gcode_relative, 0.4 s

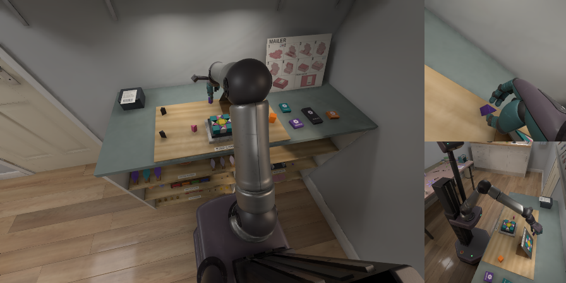R 710 2 883, 0 0 -100, 100 -6 0, 22, tips 15 29 124, 24 65 125, 6 67 125, -10 40 66, -21 39 59. Base. Head -12 54. Camera 14 139 1418, 57 -12 -81, -20 -98 0

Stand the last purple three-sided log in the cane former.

G91 G1 X0.1 Y0.0 Z-0.7 A0.0 B0.0 C0.0 S9.1
M100 (thumb) -0.3 4.9 0.5
M100 (index) 0.0 -6.3 0.5
M100 (middle) 0.0 -7.0 0.5
